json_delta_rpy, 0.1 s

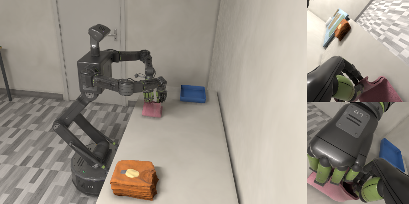R 502 -36 911, -5 -5 -100, 3 100 -6, 0, tips 16 44 122, 22 57 125, 4 55 124, -12 52 121, -27 54 109. L 419 -32 910, 14 -7 -99, 4 100 -6, 5, tips 15 -38 123, 21 -58 126, 4 -58 124, -13 -53 122, -27 -55 109. Base. Camera 671 -1756 1827, -10 88 -47, 99 14 4

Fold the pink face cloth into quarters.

{"right": {"position": {"x": 0.1, "y": 8.0, "z": -2.9}, "rotation": {"roll": -1.3, "pitch": 0.0, "yaw": 0.0}}, "left": {"position": {"x": 0.5, "y": 8.6, "z": -2.7}, "rotation": {"roll": -1.4, "pitch": -0.1, "yaw": -0.2}, "grip": 0.00}}
